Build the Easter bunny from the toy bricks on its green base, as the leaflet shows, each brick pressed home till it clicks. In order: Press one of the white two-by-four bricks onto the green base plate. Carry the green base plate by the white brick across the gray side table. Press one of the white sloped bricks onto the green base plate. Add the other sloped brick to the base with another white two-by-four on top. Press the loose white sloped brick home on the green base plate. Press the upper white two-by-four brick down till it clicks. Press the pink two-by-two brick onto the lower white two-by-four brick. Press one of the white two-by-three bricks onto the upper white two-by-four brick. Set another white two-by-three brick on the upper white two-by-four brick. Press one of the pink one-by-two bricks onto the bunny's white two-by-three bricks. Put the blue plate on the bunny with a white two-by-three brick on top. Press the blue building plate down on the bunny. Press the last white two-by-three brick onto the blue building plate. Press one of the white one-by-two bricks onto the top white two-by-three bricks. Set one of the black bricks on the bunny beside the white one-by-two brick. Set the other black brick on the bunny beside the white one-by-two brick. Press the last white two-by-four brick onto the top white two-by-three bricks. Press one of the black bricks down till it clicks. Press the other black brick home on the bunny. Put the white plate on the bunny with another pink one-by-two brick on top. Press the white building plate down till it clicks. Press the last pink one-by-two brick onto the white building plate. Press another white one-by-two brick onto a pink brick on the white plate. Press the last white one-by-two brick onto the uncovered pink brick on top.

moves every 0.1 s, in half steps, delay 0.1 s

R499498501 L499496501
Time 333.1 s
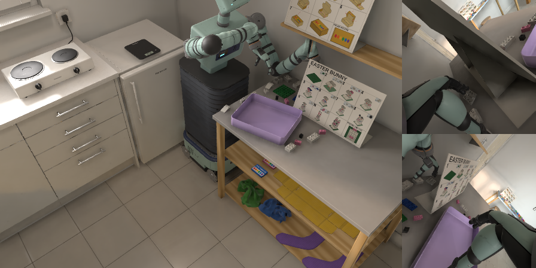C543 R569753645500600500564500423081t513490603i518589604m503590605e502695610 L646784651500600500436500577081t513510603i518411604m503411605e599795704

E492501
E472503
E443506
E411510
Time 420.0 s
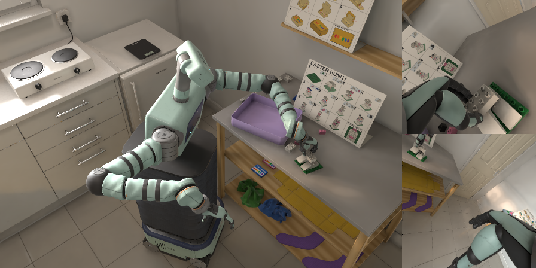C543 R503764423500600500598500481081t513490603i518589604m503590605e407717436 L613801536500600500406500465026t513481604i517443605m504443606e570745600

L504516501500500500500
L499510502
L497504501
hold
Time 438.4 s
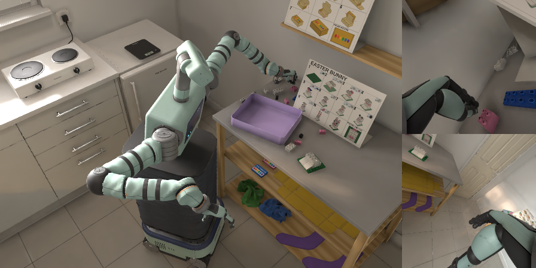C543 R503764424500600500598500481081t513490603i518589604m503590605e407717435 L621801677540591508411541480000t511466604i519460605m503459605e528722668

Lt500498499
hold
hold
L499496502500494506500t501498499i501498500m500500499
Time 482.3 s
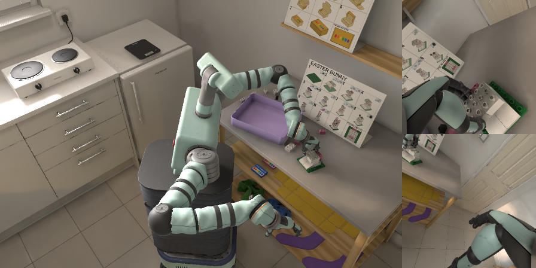C543 R557764412500600500600500507081t513490603i518589604m503590605e462718399 L615801538501600500408501461042t512490604i518437605m503436605e578729596

Lt502473494i499518496m500509498
Lt501491499i499506499m500503499
Lt500501500i500499500m500499500
L499496502t500501500i500499500m500499500
L498486503t500501500i500498500m500498500
L499474504500498500500t500501500i500498500m500498500
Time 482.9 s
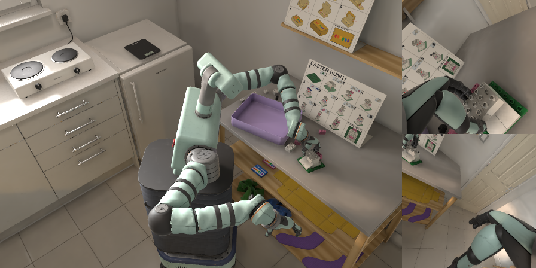C543 R557764412500600500600500507081t513490603i518589604m503590605e461718399 L615801538500600500408501461046t512493604i518434605m503434605e578729596

L505462513500492500500t500504500i500494500m500495500
L514456529500484500500i500493500m500493500
L527466556500468500500t501502500
L539482577499454502500
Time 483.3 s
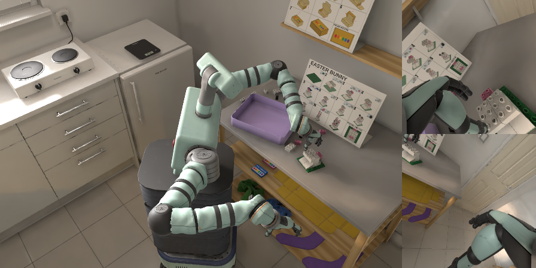C543 R557764412500600500600500507081t513490603i518589604m503590605e461718399 L618793542500600500412501452056t512496604i518428606m503428605e577725598

L549494591500446500500t501499500
L551502597500440500500t500499500
L551510597500436500500
L549518593501436498500
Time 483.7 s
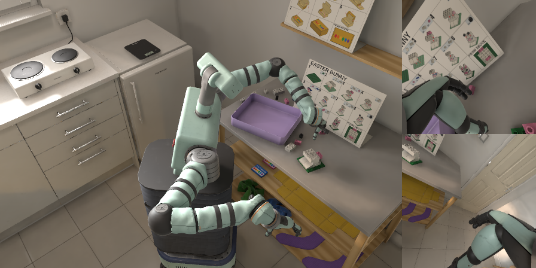C543 R557764412500600500600500507081t513490603i518589604m503590605e461718399 L629793562499600499441499420057t513496604i518427605m503426605e575723602

L547524589501438498500
L543528584501440498500
L534532566501452498500
L521534547501468498500
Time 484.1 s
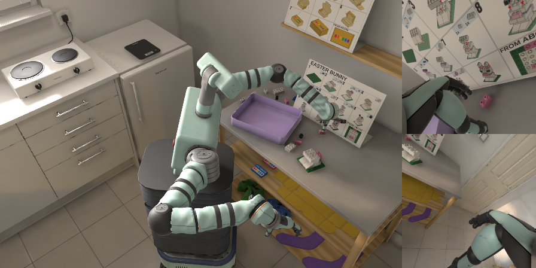C543 R557764412500600500600500507081t513490603i518589604m503590605e461718399 L640799581499600499483499401056t513495604i518427605m503426605e577729598

L509526526501482498500
L501516508
L499508502
hold
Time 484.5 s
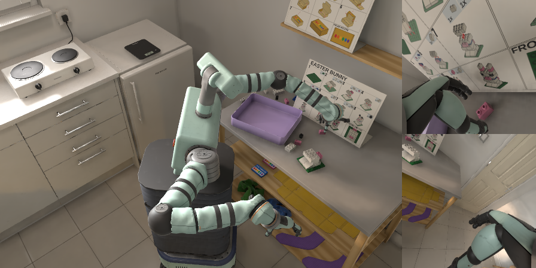C543 R557764412500600500600500507081t513490603i518589604m503590605e461718399 L643805585500600499495499400056t513495604i518427605m503426605e578736594

hold
hold
Lt500494500i500505500m500505500
hold
Li500505500m500505500
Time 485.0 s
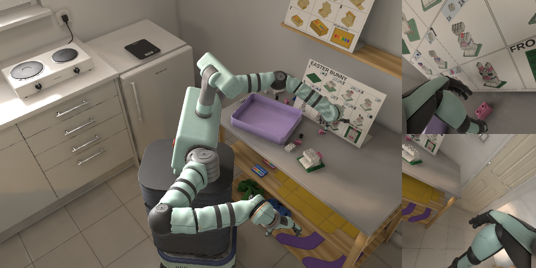C543 R557764412500600500600500507081t513490603i518589604m503590605e461718399 L643805585500600500495500400051t513493604i518429605m503429605e578736594

Lt500495500i500505500m500505500
Lt500498500i500501500m500501500
Lt500493500i499504500m500502500
Lt500501500i500501500m500500501
Lt500497500i500503500m500502500
L498498503i500503500m500503500
